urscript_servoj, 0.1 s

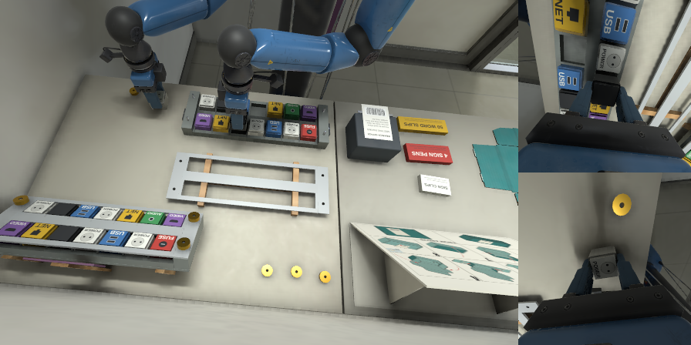R joints 14 -14 116 0 -102 -130, 342 -279 32, 0 0 -100, -90 -44 0, 44. L joints -45 -2 111 0 -109 -26, 322 -22 70, 0 0 -100, 94 34 0, 44. Torso joints 723. Base. Camera 692 173 644, -39 -12 -91, -42 91 6
servoj([0.2382, -0.2357, 2.0160, 0.0027, -1.7796, -2.2624]) # right
rq_move(136) # right
servoj([-0.7768, -0.0268, 1.9367, 0.0005, -1.9109, -0.4451]) # left
rq_move(136) # left
set_torso([0.723])
set_base([0.000, 0.000, 0.0000])

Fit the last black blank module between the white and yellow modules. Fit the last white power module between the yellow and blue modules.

rq_move(166) # right
servoj([-0.7762, -0.0350, 1.9064, 0.0018, -1.8698, -0.4441]) # left
rq_move(166) # left
